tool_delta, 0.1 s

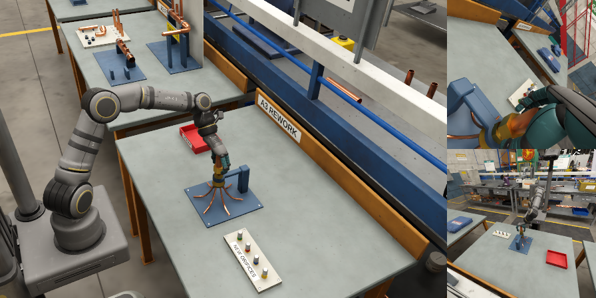R 11 859 977, 0 100 0, 55 0 -84, 44, tips 13 11 105, 20 67 106, 6 68 106. Base. Camera 1024, 2 63 78, 100 -3 0

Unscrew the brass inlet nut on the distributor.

R500500501500500569489t500506500i500495500m500494500 B500500500
